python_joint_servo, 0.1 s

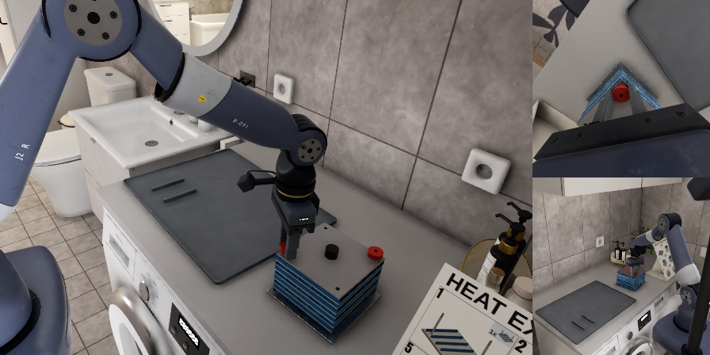R joints 8 45 75 0 61 5, 565 -73 127, -1 0 -100, 22 97 0, 29. Torso joints 588. Base. Camera 239 -547 618, 42 75 -51, 88 -47 5
arm.servo_j([0.145, 0.777, 1.311, 0.003, 1.060, 0.080])
arm.gripper.move(0.029)
torso.move(0.588)
base.move(0.000, 0.000, 0.000)

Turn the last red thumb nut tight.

arm.servo_j([0.144, 0.781, 1.307, -0.004, 1.062, 0.556])
arm.gripper.move(0.000)
